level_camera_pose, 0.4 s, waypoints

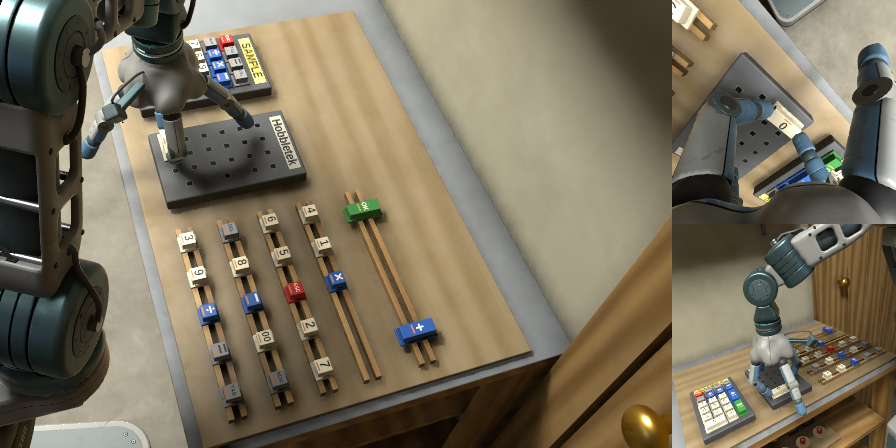R -147 807 697, 0 100 0, -33 0 94, 40, tips 0 -30 157, 107 0 151, 0 29 157, -107 0 151. Camera 865, 8 82 57, 100 -10 0
R463702424500600500467500594040t500500500i500500500m500500500r500500500

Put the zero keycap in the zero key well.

R463702424500600499466500594038t500501500m500501500
